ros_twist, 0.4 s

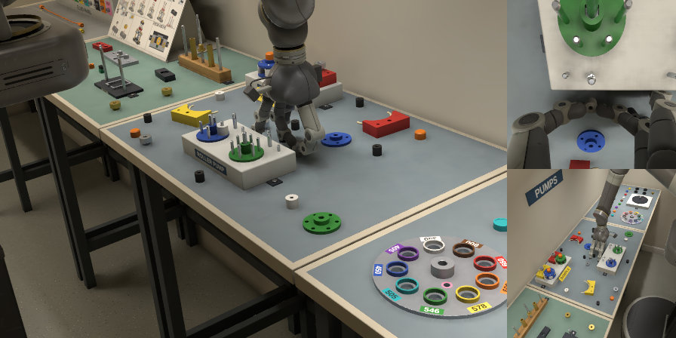R 542 -51 18, 0 0 -100, 4 100 1, 14, tips 0 -20 158, 30 105 172, 0 17 160, -30 103 173. Base. Camera -175 -1113 602, 45 78 -44, 84 -54 -10

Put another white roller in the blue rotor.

twist: {linear: {x: -0.002, y: 0.002, z: 0.096}, angular: {x: 0.00, y: 0.00, z: 0.01}}
gripper: {position: 0.000}
thumb: {thumb_x: 0.000, thumb_y: 0.000, thumb_z: 0.000}
index: {index_x: 0.000, index_y: -0.013, index_z: 0.006}
middle: {middle_x: 0.000, middle_y: 0.000, middle_z: 0.000}
ring: {ring_x: 0.000, ring_y: -0.005, ring_z: 0.003}
cmd_vel: {linear: {x: 0.000, y: 0.000}, angular: {z: 0.000}}
